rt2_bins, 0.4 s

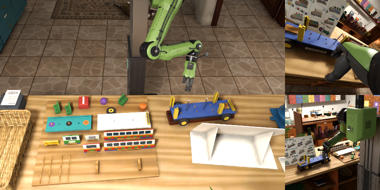R 162 -383 112, 1 -1 -100, -34 -94 1, 70, tips 15 5 125, 24 90 125, 6 90 125, -9 40 66. Base. Camera -258 -1482 1172, 10 69 -72, 99 -9 4

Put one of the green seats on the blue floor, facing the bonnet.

0 115 131 122 127 129 112 63 128 128 128 128 129 128 128 128 128 127 128 128 128 128 128
